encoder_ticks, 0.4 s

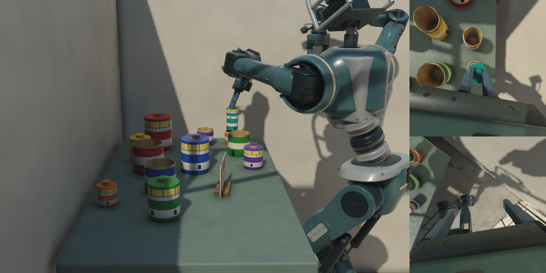R joints -6 120 27 114 -55 95 -146, 339 -340 335, 0 0 -100, 0 -100 0, 110. L joints 97 -5 -96 61 -102 89 -83, 559 -49 173, 31 18 -93, 50 -87 0, 20. Torso joints 310. Base. Camera -741 1547 602, 65 -71 -27, -74 -67 0
1984,3411,2361,3340,1428,3130,387,110,3148,1987,952,2747,891,3064,1102,20,310,0,0,2048

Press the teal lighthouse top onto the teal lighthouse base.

1985,3411,2361,3340,1427,3130,387,110,3142,1991,948,2750,887,3058,1104,0,310,0,0,2048
